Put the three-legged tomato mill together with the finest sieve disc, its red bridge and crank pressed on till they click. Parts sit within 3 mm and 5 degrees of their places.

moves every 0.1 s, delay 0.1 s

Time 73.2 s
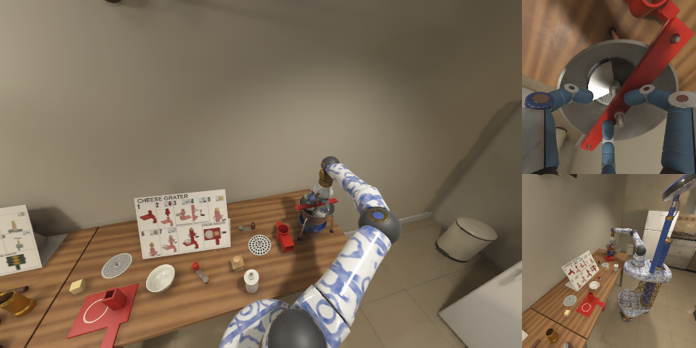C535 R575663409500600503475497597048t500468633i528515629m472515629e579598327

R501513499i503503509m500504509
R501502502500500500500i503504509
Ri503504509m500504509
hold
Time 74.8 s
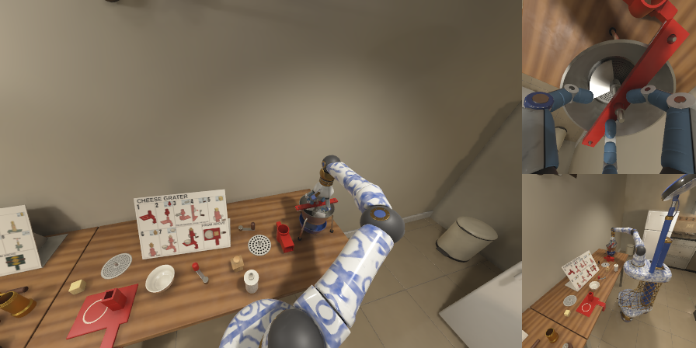C535 R575661408500600503475497597053t500468633i529519635m470521635e579595325

R499497501496500499500i501500500m502496499
Ri499498499m503496499
Ri498496498m503497499
R500500499i497496498
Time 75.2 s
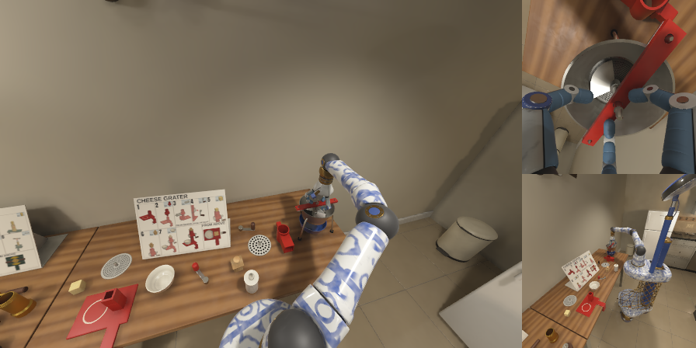C535 R575661408500600499475501597053t500468633i531520635m470518634e577595327

hold
hold
R500487500t500502499i496497499m503498499
R498474500t500504499i495497499m504498499
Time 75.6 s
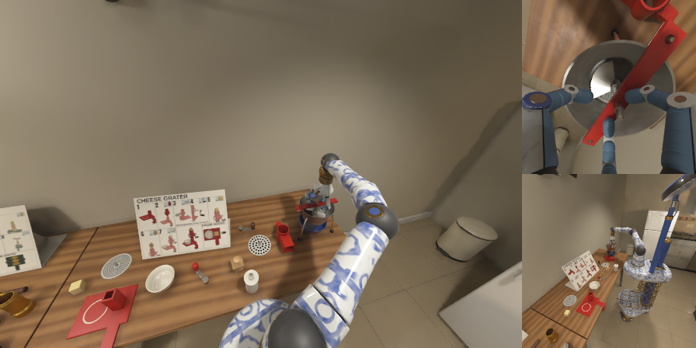C535 R575661407500600499475501597049t500468633i528517633m472516633e577595327

R490469495500502500500i496497500e497487496
R480472490500505500500m503498500
R465480482500509500500
R451487475500512500500t500502500
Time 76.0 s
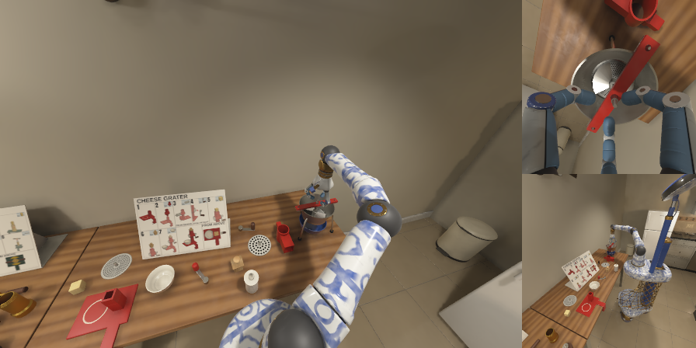C535 R571650406500600500478501598040t500471632i524514633m476514632e575590325

R442495470500515500500
R437500468499516501500
R434504467499517501500
R434506467499517501500e488481495
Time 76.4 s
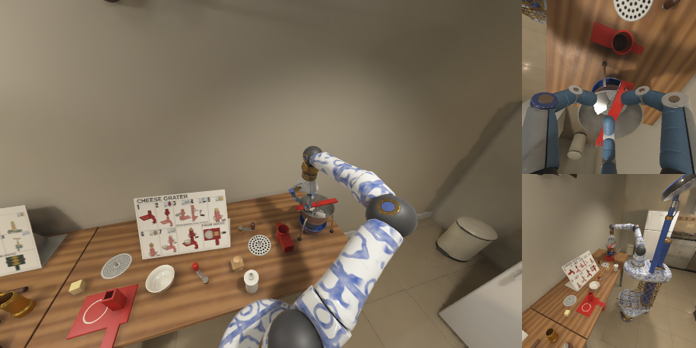C535 R548646395501600500498500600038t500473632i524513633m477513633e574579318

R435508466500517501500e485483498
R436510467500516501500
R435512467499516502500
R435514468499516502500
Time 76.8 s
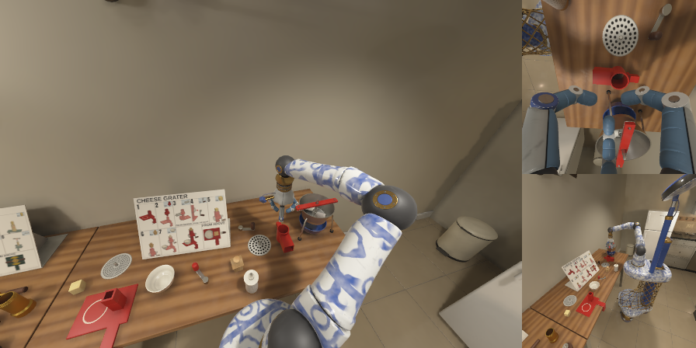C535 R521649381502600500522499598038t500473632i524513633m477513633e567570317

R436515468500516501500e470487513
R435516468500516501500
R436518468500516501500
R436521468500516501500
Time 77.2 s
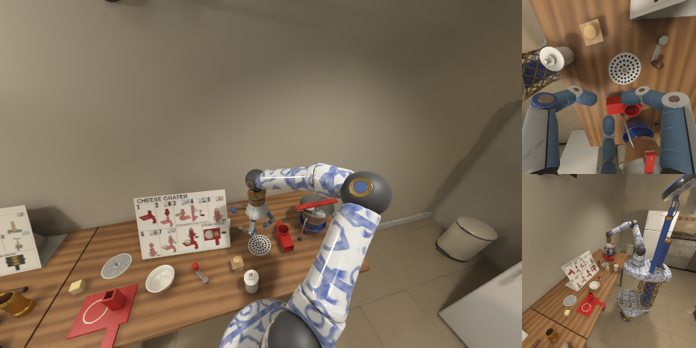C535 R494656368501600500543500590038t500473632i524513633m477513633e554564322

R437522468500516501500
R437524468500516502500e451503521
R439528470500515502500
R441532471500515501500
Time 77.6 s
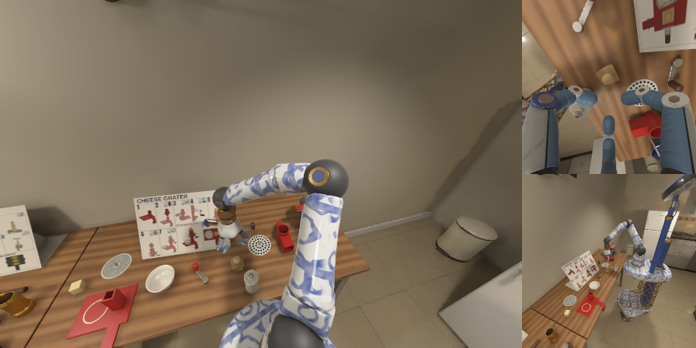C535 R469665355501600500563499578038t500473632i524513633m477513633e534562330

R445537473500514501500
R452541476500512501500
R468538484500507501500
R483531491500504501500e478521513
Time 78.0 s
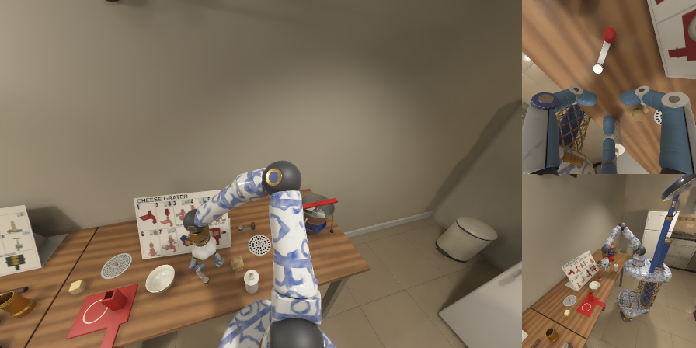C535 R446680344501600499577500564038t500473632i524513633m477513633e511569338

R493518497e493514509
Re499506504
hold
hold
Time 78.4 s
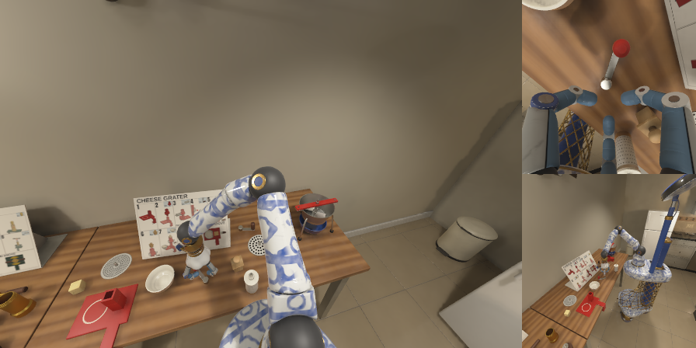C535 R442688342501600499579500561038t500473632i524513633m477513633e505575342

R500511498e499510507
R499523496e498522514
R499532496e498531519
R499534497e496532517
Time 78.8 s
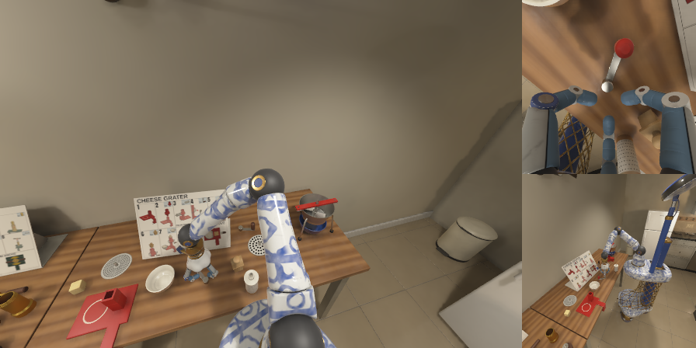C535 R441693341501600499579500561038t500473632i524513633m477513633e504579345

R499531498e496530514
R500524498e499526511
R501517499e501518508
R501510500e499510504
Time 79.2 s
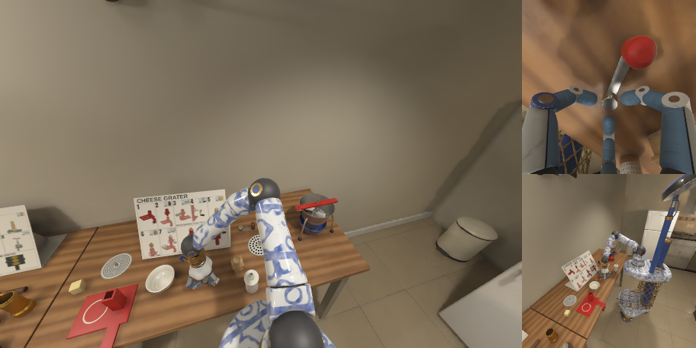C535 R441705340501600499579500561038t500473632i524513633m477513633e503592351

R500505500
hold
R500500500
hold
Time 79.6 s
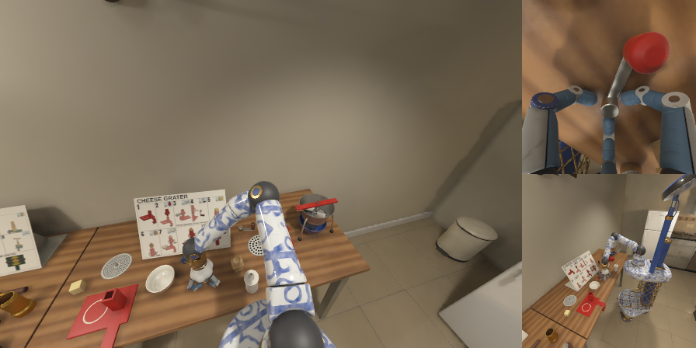C535 R441709340500600499579500561038t500473632i524513633m477513633e503595352

Rt500502501i497499500m502499500
Rt500504501i495498500m504498500
Rt500504500m504498500
Rt500504500i495497500m504498500
Rt500503500i495497500m504498500
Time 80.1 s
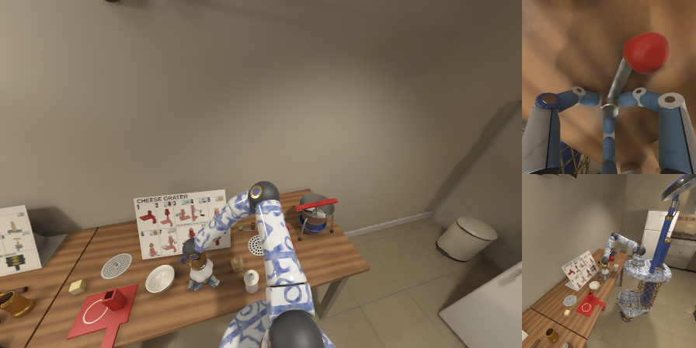C535 R441709340500600499579500561030t500477633i520512633m480511633e503595352

Rt500503500m504498500
Rt500503500i495497500m504497500
Rt500499499i500500499m504497500
Rm502499500
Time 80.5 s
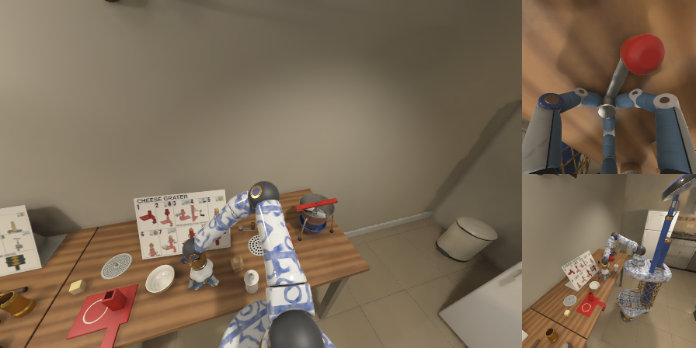C535 R441709340500600499579500561022t500480633i516510634m484509633e503595352

Rt500503498i496497497m504498498
Rt500507497i492495495m506497495
Rt500505498i494496497m504498496
R500499500t500504498i494496497m504497497
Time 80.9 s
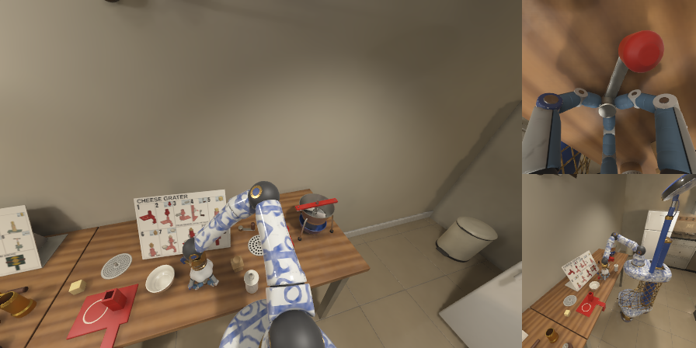C535 R441709340500600499579500561020t500480632i514509632m486508632e503595352

R500493500t500505498i494495496m505496497
R500486500i493494495m506496496
R501479500t500505497
R502473501
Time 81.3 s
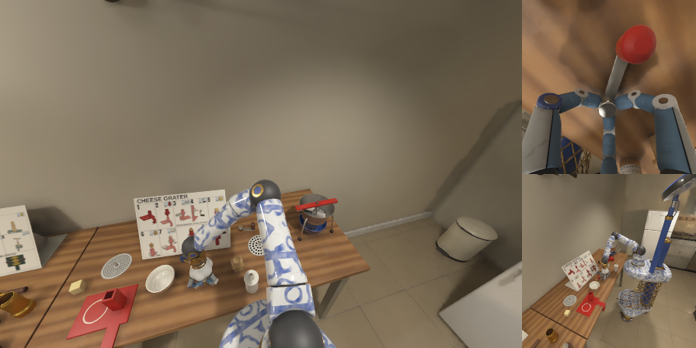C535 R441705340500600499579500561019t500480632i514509632m487508631e504593352

R505464503t500506496i492494494
R509455505t500507496i491493493m507495495
R517447510i490493492m508495495
R526444514
